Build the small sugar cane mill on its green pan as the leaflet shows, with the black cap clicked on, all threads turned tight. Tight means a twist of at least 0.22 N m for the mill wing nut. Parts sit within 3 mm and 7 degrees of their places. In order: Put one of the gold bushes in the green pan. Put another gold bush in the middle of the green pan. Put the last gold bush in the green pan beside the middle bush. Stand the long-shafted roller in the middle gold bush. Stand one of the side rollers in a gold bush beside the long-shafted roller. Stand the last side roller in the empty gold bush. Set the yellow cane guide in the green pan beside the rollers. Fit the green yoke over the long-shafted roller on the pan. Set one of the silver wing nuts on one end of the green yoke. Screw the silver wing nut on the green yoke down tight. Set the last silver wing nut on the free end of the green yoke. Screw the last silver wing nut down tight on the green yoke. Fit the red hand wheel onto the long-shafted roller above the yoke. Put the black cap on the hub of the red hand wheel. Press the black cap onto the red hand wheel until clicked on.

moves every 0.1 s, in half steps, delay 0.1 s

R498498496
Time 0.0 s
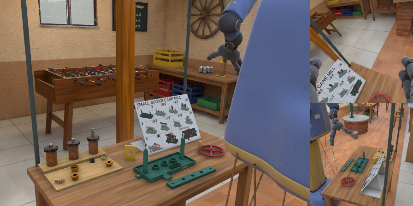C515 R594547616511556582587534465152t500408677i515590678m485590678e631408578

B499500504
B497501513
B494501527
B491502541
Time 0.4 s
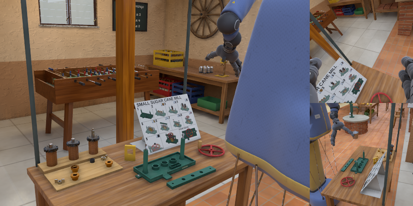C515 R588547614508556582589534468152t500408677i515590678m485590678e626408577

B488502553
B485502562
R500496496 B484502570
B483503576
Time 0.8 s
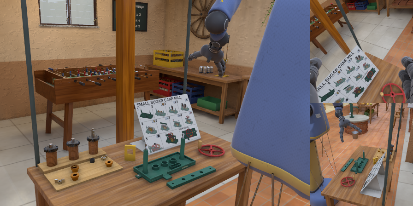C515 R559547602494556583593534484152t500408677i515590678m485590678e603408573

B482503579
B482503578
B482503575
B484503570
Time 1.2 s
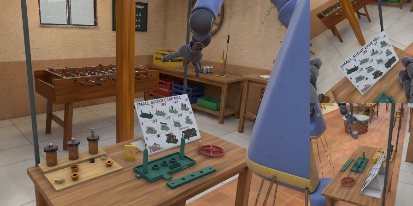C515 R526547580476556579594534505152t500408677i515590678m485590678e576408561

B486502563
B488502552
B490502540
B494501527
